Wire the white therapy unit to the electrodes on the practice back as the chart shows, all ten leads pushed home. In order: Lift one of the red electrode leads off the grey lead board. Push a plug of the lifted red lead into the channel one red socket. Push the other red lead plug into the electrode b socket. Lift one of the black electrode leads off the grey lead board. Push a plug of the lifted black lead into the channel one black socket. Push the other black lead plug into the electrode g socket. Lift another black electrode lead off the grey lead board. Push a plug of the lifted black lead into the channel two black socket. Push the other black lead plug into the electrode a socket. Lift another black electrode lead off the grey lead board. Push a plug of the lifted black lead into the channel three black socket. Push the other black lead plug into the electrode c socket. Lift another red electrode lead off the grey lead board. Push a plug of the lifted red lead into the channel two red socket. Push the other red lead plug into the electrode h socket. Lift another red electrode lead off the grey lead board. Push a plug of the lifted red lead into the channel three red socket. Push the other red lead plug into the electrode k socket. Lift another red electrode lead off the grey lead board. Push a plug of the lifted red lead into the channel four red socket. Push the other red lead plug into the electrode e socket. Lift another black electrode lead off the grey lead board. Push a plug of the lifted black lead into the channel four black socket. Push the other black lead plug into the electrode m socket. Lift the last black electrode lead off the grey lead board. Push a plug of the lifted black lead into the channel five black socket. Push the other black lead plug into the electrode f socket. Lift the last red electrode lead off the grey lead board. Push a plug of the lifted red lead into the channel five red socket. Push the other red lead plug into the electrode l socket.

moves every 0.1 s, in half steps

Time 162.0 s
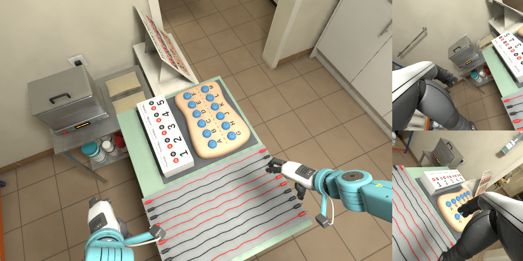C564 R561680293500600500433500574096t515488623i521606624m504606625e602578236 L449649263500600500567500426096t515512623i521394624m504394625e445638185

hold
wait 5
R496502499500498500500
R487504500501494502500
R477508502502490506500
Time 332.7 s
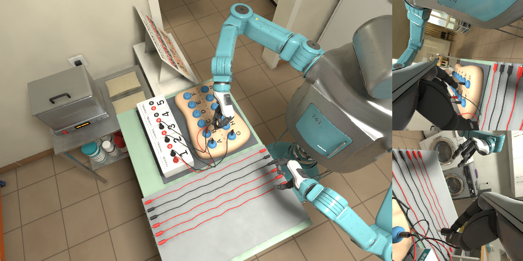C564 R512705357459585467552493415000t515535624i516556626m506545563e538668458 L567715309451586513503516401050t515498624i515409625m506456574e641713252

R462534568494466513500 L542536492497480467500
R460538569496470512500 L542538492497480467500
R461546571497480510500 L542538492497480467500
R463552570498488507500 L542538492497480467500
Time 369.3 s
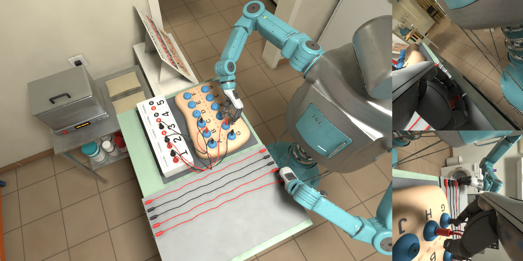C564 R527733379463580454575497434017t515524624i515570626m506543574e558679476 L586761315500600501524501403001t518465605i518443607m507455563e650726258

R505460507 L497472499
R503454508 L493458498500500506500
R503450508 L487444498498502513500
R506448504 L475430496496504520500
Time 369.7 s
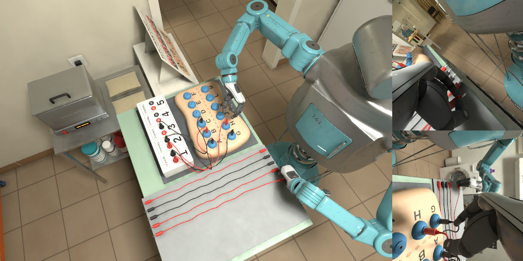C564 R528723380463580454575497434017t515524624i515570626m506543574e561679478 L584753315495600500523501403001t518465605i518443607m507455563e648723256

R506448500 L466418495497504527500
R505458490500502500500 L464412493495504529500
R505468477500504500500 L463408492494506532500
R506482462500504500500 L465406491494506532500
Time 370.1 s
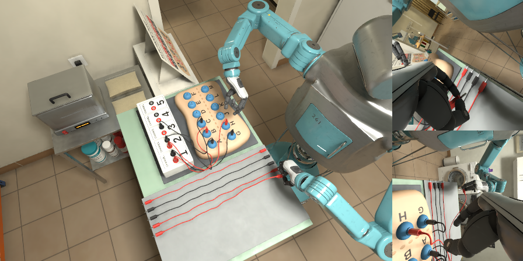C564 R529714378462581454574497433017t515524624i515570626m506543574e560678477 L576734313474597497519502402001t518465605i518443607m507455563e642717254

R508492451501506502500 L469404490496504531500
R511502441501508502500 L472400486497504528500t500494497i502509494
R512506432500508500500 L474398486497506528500
R514508430500508500500 L476398485495506529500
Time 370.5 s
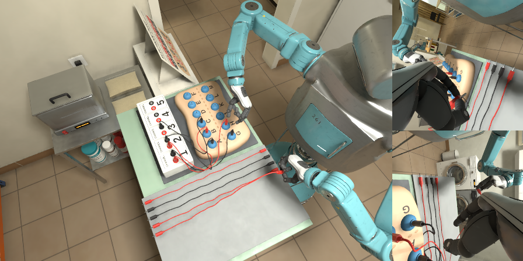C564 R531714366459581457571498429017t515524624i515570626m506543574e550674471 L569712311454589496515503401001t518465605i519443607m507455563e637709251

R516508429501508502500e443476446 L476398485495504529500
R517508428499508503500e445472439 L476396485495504529500
R517508428499508503500e445468434 L476396485497504528500
R520510430500508500500e451474426 L475398483497504527500
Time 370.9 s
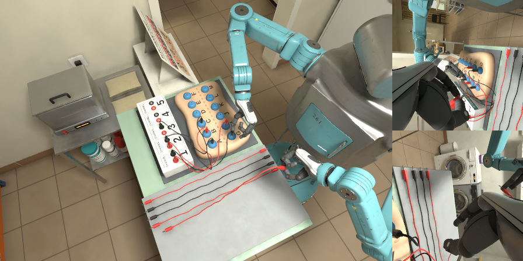C564 R535715351456580460566499425017t515524624i515570626m506543574e538669458 L563690307436577495511503401001t518465606i519443607m507455563e631699249

R524508430500508500500 L473398484495504527500
R527508431501508502500 L474396486495504529500
R530508433501508502500 L476398485497504528500
R530508434500508500500 L480404486498504524500
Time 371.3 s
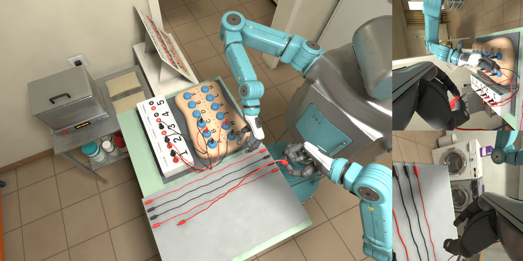C564 R540717336453580463562500421017t515524624i515570626m506543574e528665440 L557667304422562495508501400001t518465606i519443607m507455563e626689249

R531508436498508501500 L483410489496502520500
R528510441498508501500 L489418493498502513500
R524512447500508500500 L492428496t499495498
R520514453500506500500 L493442498499500503500
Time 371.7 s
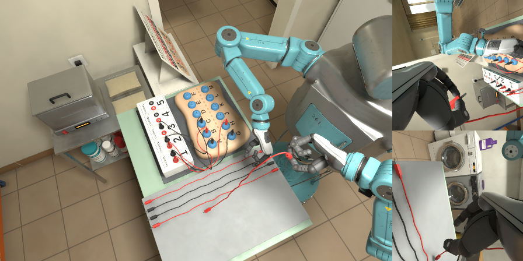C564 R546719324451580466557500418017t515524624i515570626m506543574e524667423 L554649302416554496506501400001t518465606i519443607m507455563e621678250

R513516459 L492454496
R507520466 L488464496
R502524470 L485470493
R500526470e500512468 L483474493
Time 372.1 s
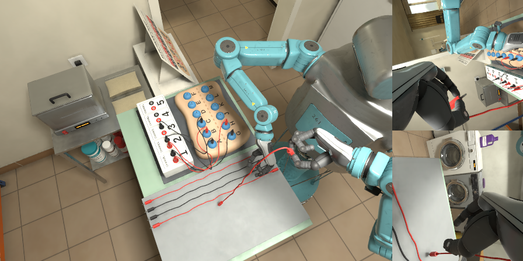C564 R548724316450580467556500417017t515524624i515570626m506543574e523671413 L552640301416554495506500400001t518466606i519443607m507455563e619671252

R498526471 L485474493
R497524472501502502500 L487472494
R497526472 L490472495
R496526470 L493470498
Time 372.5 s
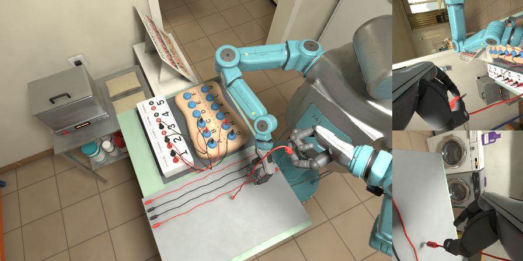C564 R547729309450580468555501417017t515524624i515570626m506543574e523674406 L549635300416554495506500400001t518466606i519443607m507455563e617666254

R496524470 L497470499
R498520475 L500476500
R497516480 L500484500
R497512486 L500492500
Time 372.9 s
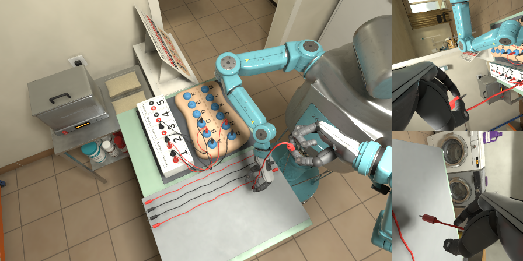C564 R546734304450580468555501417017t515524624i515570626m506543574e524677401 L548630300416554495506500400001t518466606i519443607m507455563e616661256

R499506490
hold
hold
hold
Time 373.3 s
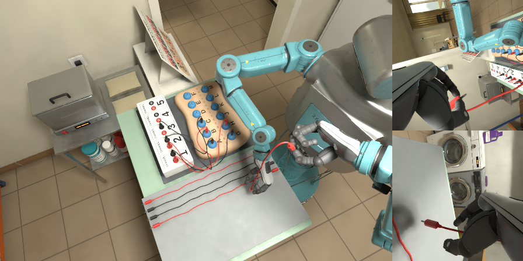C564 R546734303450580467555501417017t515524624i515570626m506543574e524678400 L548629300416554495506500400001t518466606i519443607m507455563e616661256

hold
hold
hold
hold
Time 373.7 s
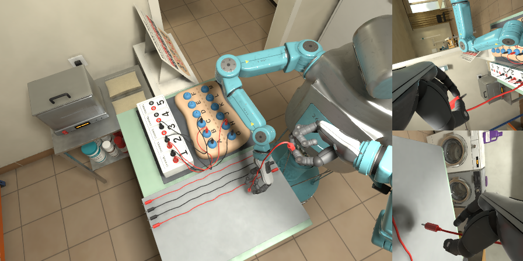C564 R546734303450580467555501417017t515524624i515570626m506543574e524678400 L548629300416554495506500400001t518466606i519443607m507455563e616661256

Re499518504
Re500544513
Re503558514
Re506560513
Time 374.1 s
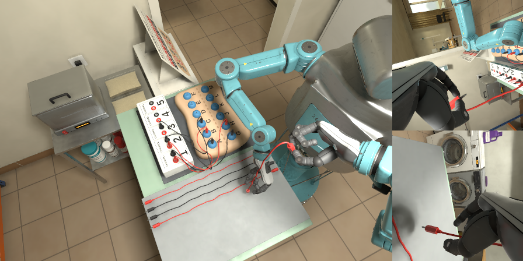C564 R546734303450580467555501417017t515524624i515570626m506543574e524685402 L548629300416554495506500400001t518466606i519443607m507455563e616661256

Re510560511
Re509548507
R500502500498500501500
hold
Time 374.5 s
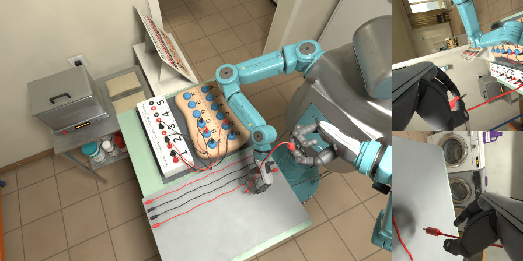C564 R546735303450580467555501417017t515524624i515570626m506543574e526694403 L548629300416554495506500400001t518466606i519443607m507455563e616661256

hold
hold
hold
hold
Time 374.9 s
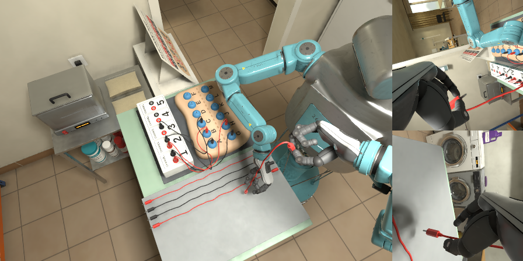C564 R546735303450580467555500417017t515524624i515570626m506543574e526695403 L548629300416554495506500400001t518466606i519443607m507455563e616661256

hold
hold
hold
hold
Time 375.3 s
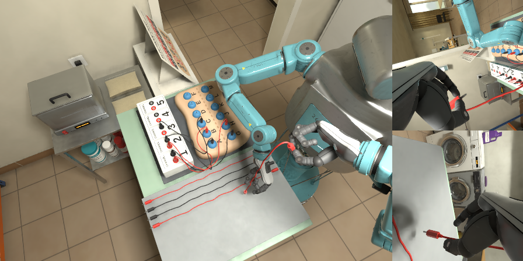C564 R546735303450580467555500417017t515524624i515570626m506543574e526694403 L548629300416554495506500400001t518466606i519443607m507455563e616661256

hold
hold
hold
hold
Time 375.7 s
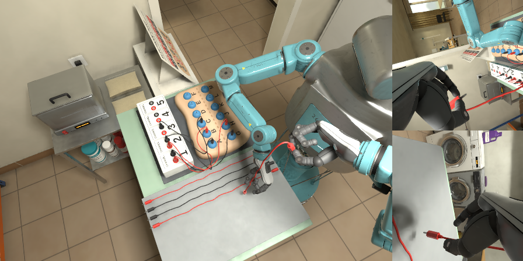C564 R546735303450580467555500417017t515524624i515570626m506543574e526694403 L548629300416554495506500400001t518466606i519443607m507455563e616661256

hold
hold
hold
hold
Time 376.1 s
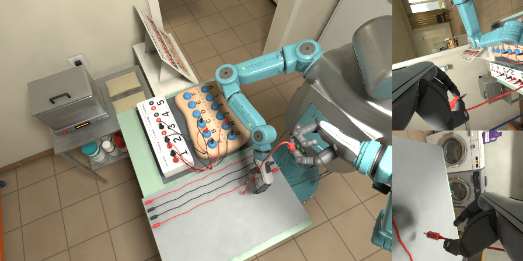C564 R546735303450580467555500417017t515524624i515570626m506543574e526694403 L548629300416554495506500400001t518466606i519443607m507455563e616661256

hold
hold
hold
hold
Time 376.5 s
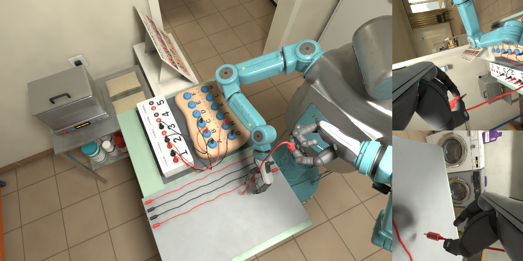C564 R546735303450580467555500417017t515524624i515570626m506543574e526694403 L548629300416554495506500400001t518466606i519443607m507455563e616661256

R495500504502490495500
R491500505504482492500
R485510501502484493500
R486524496500488494500
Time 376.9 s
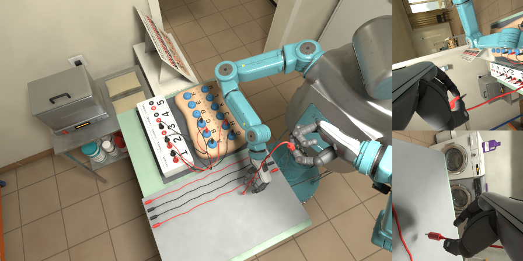C564 R545735303456582464563499422017t515524624i515570626m506543574e525692405 L548629300416554495506500400001t518466606i519443607m507455563e616661256

R485536493
R486540490
R490538489
R490532491
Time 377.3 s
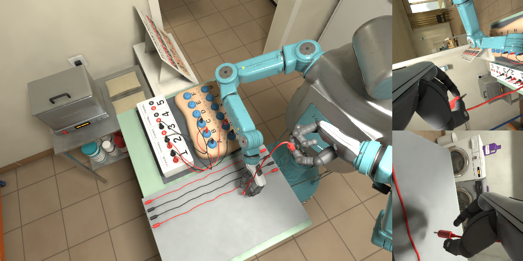C564 R542743301458583463565498424017t515524624i515570626m506543574e526695405 L548629300416554495506500400001t518466606i519443607m507455563e616661256

hold
R497506499
hold
hold
